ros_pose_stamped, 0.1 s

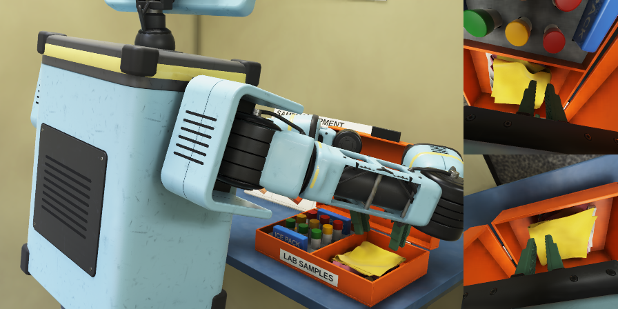R 538 -203 90, 4 18 -98, -100 0 -4, 16. L 538 -104 92, 3 -28 -96, 100 1 3, 16. Base. Camera -514 -827 636, 63 72 -28, 76 -65 2
right_pose: {position: {x: 0.5376, y: -0.2034, z: 0.0904}, orientation: {x: -0.706, y: 0.702, z: 0.051, w: 0.077}}
right_gripper: {position: 0.0163}
left_pose: {position: {x: 0.5378, y: -0.1038, z: 0.0924}, orientation: {x: 0.698, y: 0.702, z: -0.088, w: 0.112}}
left_gripper: {position: 0.0162}
base: {forward: 0.0000, left: 0.0000, turn_left: 0.000}

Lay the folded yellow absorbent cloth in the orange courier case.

right_pose: {position: {x: 0.5312, y: -0.2035, z: 0.1064}, orientation: {x: -0.706, y: 0.702, z: 0.051, w: 0.077}}
right_gripper: {position: 0.0503}
left_pose: {position: {x: 0.5306, y: -0.1034, z: 0.1075}, orientation: {x: 0.698, y: 0.703, z: -0.089, w: 0.108}}
left_gripper: {position: 0.0503}
base: {forward: 0.0000, left: 0.0002, turn_left: 0.000}
